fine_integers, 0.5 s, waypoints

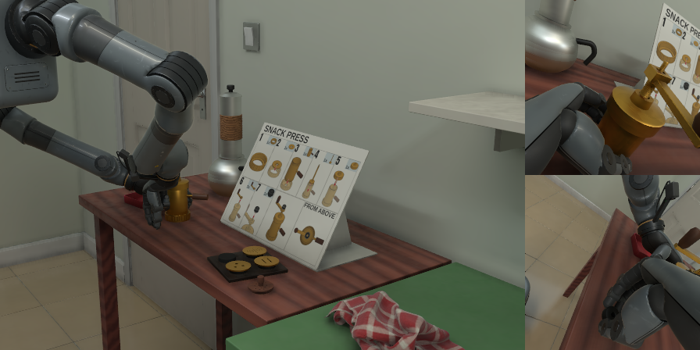R 354 -151 41, 0 0 -100, 39 92 0, 16, tips 17 29 123, 25 61 124, 6 62 125, -13 41 58. L 484 -83 42, -14 -87 -47, -99 16 0, 50, tips 17 -13 124, 26 -79 125, 6 -80 124, -13 -42 57. Base. Camera -669 -1480 616, 71 66 -27, 68 -73 0
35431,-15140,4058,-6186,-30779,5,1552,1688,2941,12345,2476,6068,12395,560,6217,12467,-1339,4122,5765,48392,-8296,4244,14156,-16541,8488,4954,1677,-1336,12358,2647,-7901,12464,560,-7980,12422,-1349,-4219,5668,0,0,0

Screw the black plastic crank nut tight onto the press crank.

38307,-13825,14058,-6177,-30768,18,112,1692,3941,12047,2476,5674,12294,560,5617,12267,-1339,4222,5665,48389,-8299,4241,14180,-16629,8514,3529,2083,-5613,11035,2452,-5554,11969,560,-5631,11732,-1326,-4139,5713,2,0,1
